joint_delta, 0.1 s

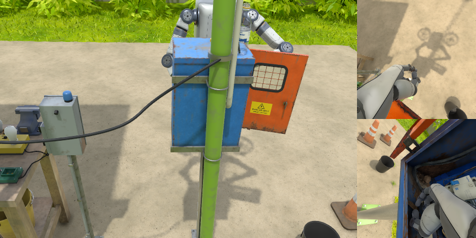R joints 22 24 -53 69 45 -26 -38, 453 -75 1006, 25 -9 -96, 50 87 5, 3, tips 18 33 106, 19 58 108, 6 44 67, -10 41 60, -22 40 54. L joints 42 48 -78 120 59 -92 -58, 263 187 1141, 22 54 -82, 60 59 55, 0, tips 33 -78 94, 29 -110 121, 6 -40 64, -10 -37 59, -22 -38 55. Torso joints 937. Camera 1777 -324 2029, -82 5 -57, 4 100 3

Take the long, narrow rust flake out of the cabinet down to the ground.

R500500500501499500500498t500500500i500497498m500499500r500500500l500500500 L491558541522538530537500t500500500i500500500r500500500l500500500
